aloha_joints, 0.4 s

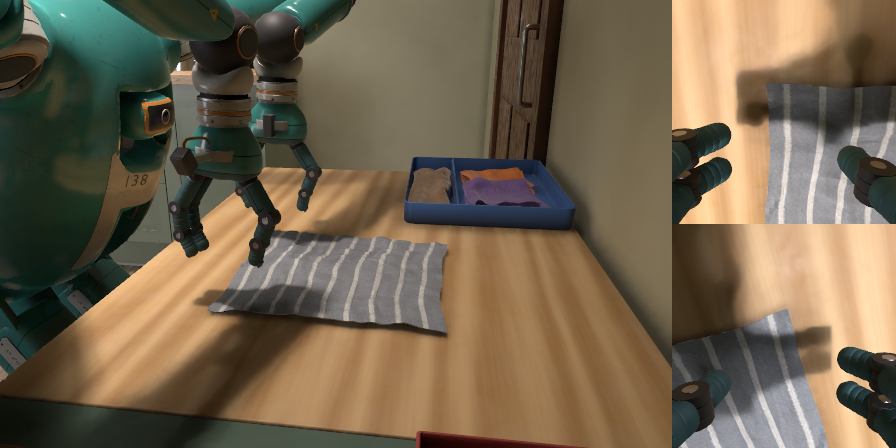R joints 146 86 -127 136 100 -64 -100, 363 -247 74, -6 -2 -100, -98 20 5, 64, tips 0 -41 145, 12 40 146, -12 40 146. L joints 128 37 -91 113 101 -72 -83, 366 -36 74, -5 -1 -100, 100 -6 -5, 64, tips 0 41 146, 12 -40 147, -12 -40 146. Torso joints 371. Base. Camera 605 -845 318, -17 93 -32, 98 18 -1
[2.242, 0.646, -1.588, 1.973, 1.767, -1.262, -1.452, 0.51, 0.000, 0.041, 0.146, 0.012, -0.040, 0.147, -0.012, -0.040, 0.146, 2.553, 1.497, -2.216, 2.367, 1.737, -1.120, -1.750, 0.51, 0.000, -0.041, 0.145, 0.012, 0.040, 0.146, -0.012, 0.040, 0.146, 0.371, 0.000, 0.000, 0.000]

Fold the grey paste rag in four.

[2.250, 0.616, -1.577, 1.790, 1.795, -1.311, -1.567, 0.38, 0.000, 0.029, 0.144, 0.012, -0.030, 0.146, -0.012, -0.030, 0.145, 2.467, 1.436, -2.074, 2.211, 1.790, -1.158, -1.913, 0.38, 0.000, -0.029, 0.143, 0.012, 0.030, 0.145, -0.012, 0.030, 0.145, 0.371, 0.000, 0.000, 0.000]
